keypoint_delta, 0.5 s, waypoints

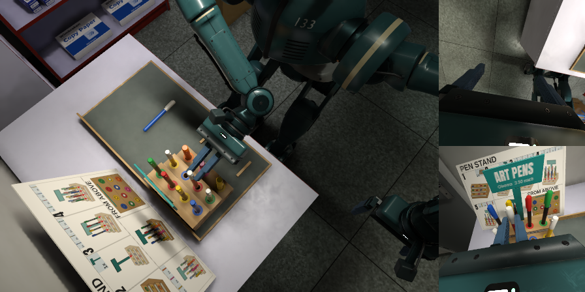R -65 625 168, -65 38 -66, -71 -1 70, 13. L 329 636 44, 0 100 0, -72 0 69, 110. Base. Camera 824, -2 94 35, 100 2 0

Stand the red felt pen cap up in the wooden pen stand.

R503506499489500511507500493 L500500500 B500500500
